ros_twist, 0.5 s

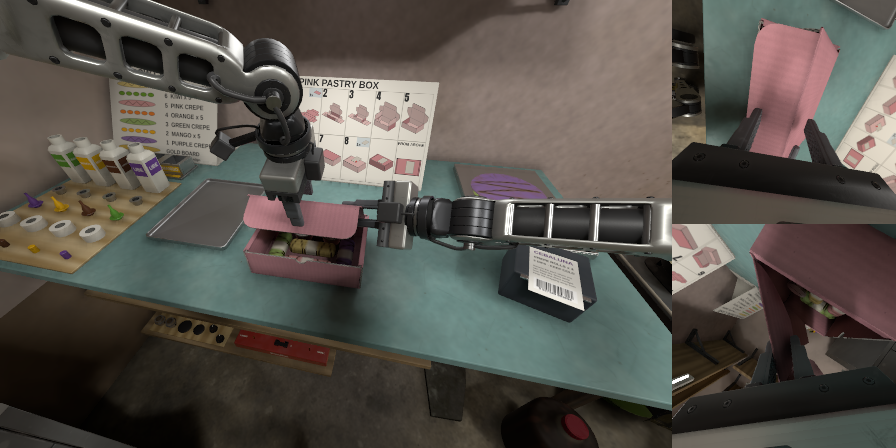R 498 61 134, 29 91 -30, -70 -1 -71, 19. L 460 139 173, 26 0 -97, 97 2 26, 60. Base. Camera 122 15 438, 74 14 -66, 18 -98 0

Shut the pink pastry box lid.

right_twist: {linear: {x: -0.020, y: 0.000, z: -0.028}, angular: {x: 0.00, y: -0.34, z: -0.01}}
right_gripper: {position: 0.019}
left_twist: {linear: {x: -0.005, y: 0.001, z: -0.066}, angular: {x: 0.02, y: -0.45, z: -0.01}}
left_gripper: {position: 0.049}
cmd_vel: {linear: {x: 0.000, y: 0.000}, angular: {z: 0.000}}
